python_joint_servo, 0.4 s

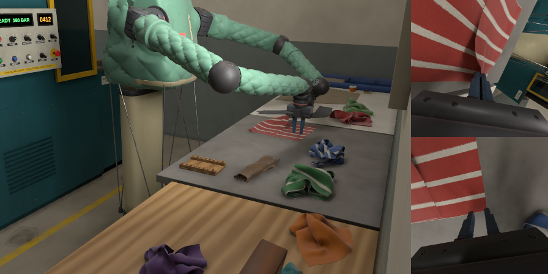R joints 73 20 -95 94 73 -81 -14, 728 81 844, -1 0 -100, 100 0 -1, 23. L joints 68 55 -92 99 110 -95 -33, 610 305 860, -65 -17 -74, -72 -17 67, 2. Torso joints 756. Base. Camera 1228 -1631 1393, -48 82 -32, 86 51 2
right.servo_j([1.277, 0.344, -1.658, 1.642, 1.273, -1.408, -0.240])
right.gripper.move(0.023)
left.servo_j([1.188, 0.954, -1.597, 1.736, 1.919, -1.657, -0.572])
left.gripper.move(0.002)
torso.move(0.756)
base.move(0.000, 0.000, 0.000)

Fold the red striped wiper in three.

right.servo_j([1.275, 0.343, -1.659, 1.642, 1.271, -1.407, -0.239])
left.servo_j([1.194, 0.950, -1.597, 1.746, 1.895, -1.673, -0.588])
left.gripper.move(0.000)
